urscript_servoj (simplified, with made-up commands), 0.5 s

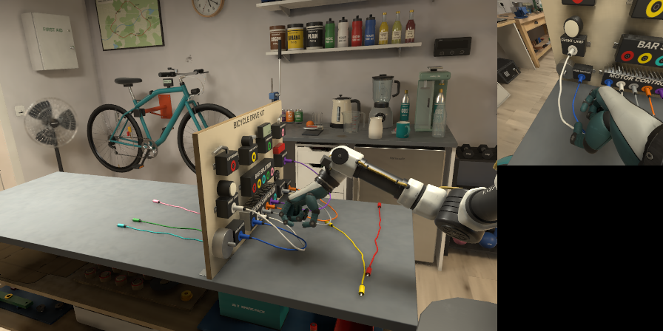R joints 23 48 92 78 -79 11, 504 -370 108, -13 54 -83, 99 11 -8, 12, tips 17 28 106, 18 66 108, 6 44 74, -10 40 66, -22 40 60. Torso joints 359. Base. Camera 119 424 560, 54 -79 -29, -84 -55 -5
servoj([0.3945, 0.8402, 1.6113, 1.3588, -1.3749, 0.1923])
rq_move(223)
set_thumb([0.017, 0.028, 0.106])
set_index([0.018, 0.066, 0.108])
set_middle([0.006, 0.044, 0.074])
set_ring([-0.010, 0.040, 0.066])
set_little([-0.022, 0.040, 0.060])
set_torso([0.359])
set_base([0.000, 0.000, 0.0000])

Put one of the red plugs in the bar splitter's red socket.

servoj([0.3946, 0.8392, 1.6141, 1.3562, -1.3757, 0.1953])
set_middle([0.007, 0.043, 0.074])
set_base([0.023, 0.016, -0.1553])
